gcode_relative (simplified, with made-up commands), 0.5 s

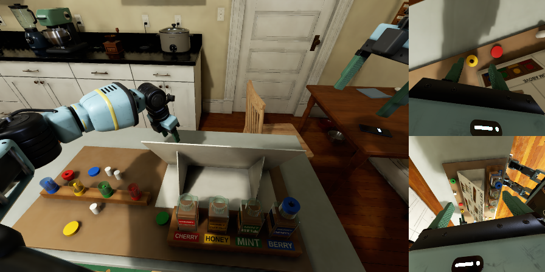R 570 -209 415, -9 24 -97, -94 -33 1, 110. L 650 292 128, 23 -9 -97, -35 -94 0, 56. Base. Head 15 40. Camera 166 22 582, 74 20 -64, 26 -97 0

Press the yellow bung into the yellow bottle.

T2 G91 G1 X2.5 Y6.8 Z-39.2 A-0.1 B0.2 C-0.1 S56.3
